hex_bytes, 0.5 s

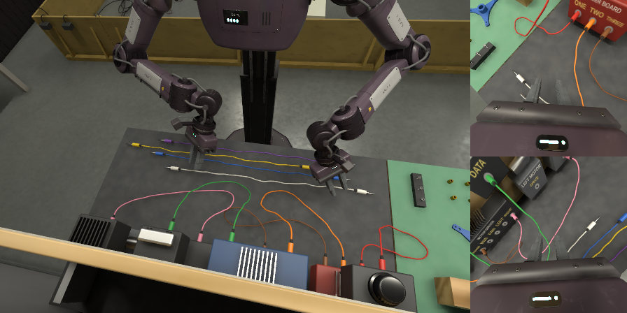R -183 721 348, -32 80 -51, -61 24 76, 24. L 269 773 268, 37 81 -46, -89 17 -43, 30. Base. Camera 1731, -7 89 45, 100 7 0

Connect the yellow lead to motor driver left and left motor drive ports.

975D2096F5A48979F0C8B64285E7E68947C056BBAB800800800
